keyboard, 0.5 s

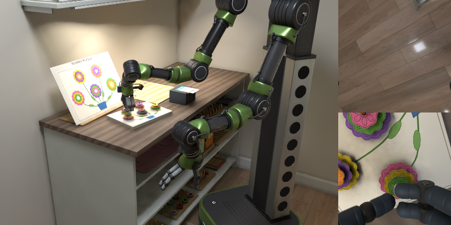R -200 674 1635, 0 100 0, 47 1 -88, 0, tips 0 -8 130, 12 9 131, -12 9 131. L 47 773 1136, -34 94 -1, 86 31 40, 126, tips 0 75 145, 12 -74 147, -12 -74 147. Base. Camera 1538, 0 39 92, 100 -1 0

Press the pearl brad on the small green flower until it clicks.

R> d2 f17 w1 thumb 0 22 -20 index 0 -18 -12 middle 0 -18 -12
